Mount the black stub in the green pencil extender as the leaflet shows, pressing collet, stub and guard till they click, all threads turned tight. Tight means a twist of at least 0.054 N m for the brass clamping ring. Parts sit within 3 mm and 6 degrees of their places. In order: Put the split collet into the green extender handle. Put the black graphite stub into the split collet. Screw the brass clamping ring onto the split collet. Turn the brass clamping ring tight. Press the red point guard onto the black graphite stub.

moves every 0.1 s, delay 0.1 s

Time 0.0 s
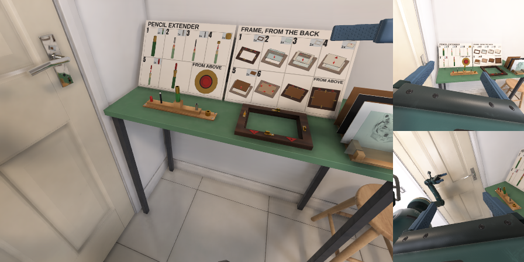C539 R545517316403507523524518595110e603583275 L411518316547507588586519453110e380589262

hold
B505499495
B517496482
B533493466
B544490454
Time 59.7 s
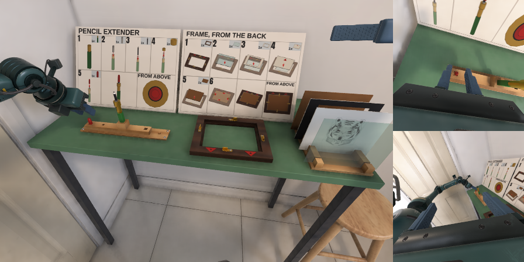C538 R548512315403507523524518595110e605578274 L411583380508579560599500487031e376544278

hold
hold
hold
L500509500500500500493
L501517500
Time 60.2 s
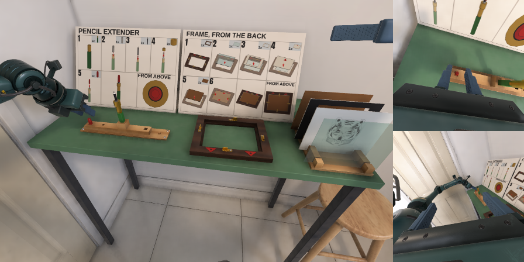C538 R548512315403507523524518595110e605578274 L411583379508579561599500487031e376544277

L500519500
L500515500
L500509500
hold
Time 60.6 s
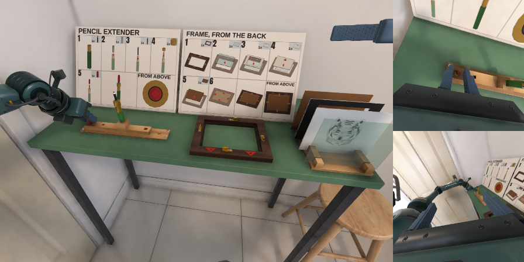C538 R548512315403507523524518595110e605578274 L411590379508579561599500487024e376546277

hold
L500500500500500500476
hold
hold
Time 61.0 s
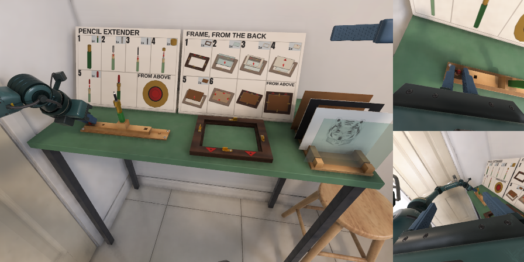C538 R548512315403507523524518595110e605578274 L411591379508579561599500487014e376546277

hold
hold
hold
L500489500
L501477500
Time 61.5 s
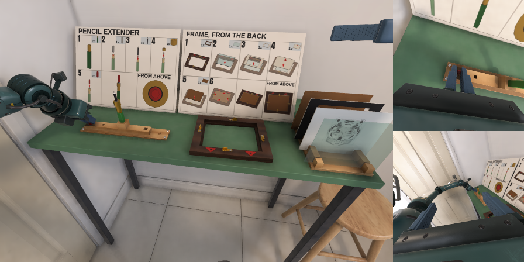C538 R548512315403507523524518595110e605578274 L411591379508579560599500487010e376546277

L506467498
L512463496e501489504
L518460494e504488505
L522459492e504489506
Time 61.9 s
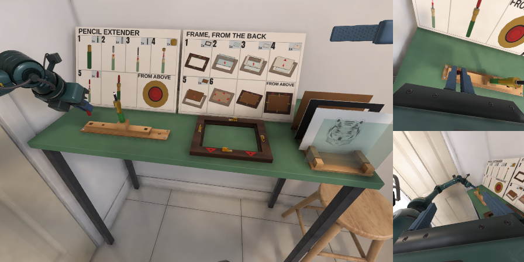C538 R548513315403507523524518595110e605578274 L415576378508579561599500487010e376543278

L526460491
L529463489
L534469488
L534476488
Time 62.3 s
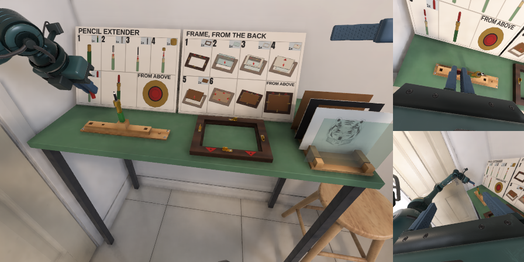C538 R548512315403507523524518595110e605578274 L427559374508579561599500487010e378538282

L529484490
L522492492
L513497496
L506499498
